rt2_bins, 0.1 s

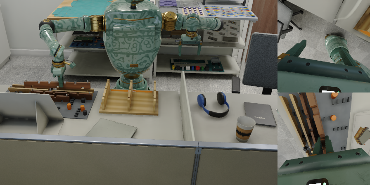R 468 -456 139, 0 -1 -100, 99 -14 0, 12. L 333 326 234, 0 0 -100, 0 -100 0, 110. Base. Camera 2011 -216 1007, -84 11 -52, 13 99 1

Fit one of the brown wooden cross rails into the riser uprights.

0 125 147 128 128 128 128 255 128 128 128 128 128 128 0 128 128 128
